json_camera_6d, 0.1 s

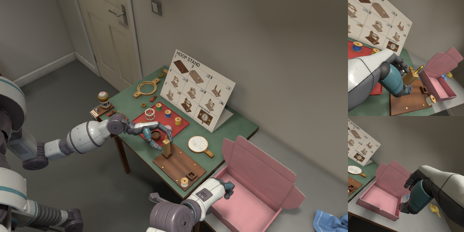R 134 276 872, 33 50 80, 69 -71 16, 56, tips 21 20 153, 30 96 155, 6 96 154. L -46 135 1308, 65 75 -15, -71 53 -47, 42, tips 21 -27 153, 34 -89 155, 9 -89 154. Base. Camera 1164, -3 -66 -75
{"right": {"position": [0.134, 0.276, 0.872], "rotation": [-0.643, -0.497, 0.583, 0.690, -0.707, 0.159], "gripper": 0.056, "thumb": [0.021, 0.020, 0.153], "index": [0.030, 0.096, 0.155], "middle": [0.006, 0.096, 0.154]}, "left": {"position": [-0.046, 0.135, 1.308], "rotation": [0.274, -0.407, -0.871, -0.710, 0.525, -0.469], "gripper": 0.042, "thumb": [0.021, -0.027, 0.153], "index": [0.034, -0.089, 0.155], "middle": [0.009, -0.089, 0.154]}, "base": [0.000, 0.000, 0.000]}

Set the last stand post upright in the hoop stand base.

{"right": {"position": [0.134, 0.277, 0.872], "rotation": [-0.643, -0.496, 0.583, 0.690, -0.707, 0.159], "gripper": 0.055, "thumb": [0.022, 0.020, 0.153], "index": [0.030, 0.096, 0.155], "middle": [0.006, 0.096, 0.154]}, "left": {"position": [-0.057, 0.120, 1.307], "rotation": [0.274, -0.407, -0.871, -0.710, 0.525, -0.469], "gripper": 0.043, "thumb": [0.022, -0.026, 0.153], "index": [0.034, -0.089, 0.155], "middle": [0.009, -0.090, 0.154]}, "base": [0.000, 0.000, 0.000]}
